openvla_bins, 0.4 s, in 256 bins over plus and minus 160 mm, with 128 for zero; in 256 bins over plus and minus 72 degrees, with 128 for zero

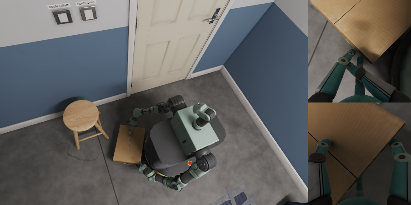R -258 278 1854, -39 76 53, -9 -60 79, 142, tips 0 -82 147, 71 41 146, -71 41 146. L -166 608 1705, -59 -10 80, 48 -85 24, 30, tips 0 -34 130, 13 -13 155, -16 -8 155. Camera 1931, 15 -44 -89

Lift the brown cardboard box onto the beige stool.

130 138 124 128 128 127 244 128 128 128 127 127 129 128 128 128 126 120 132 128 128 128 54 128 128 128 128 128 128 128 128 128
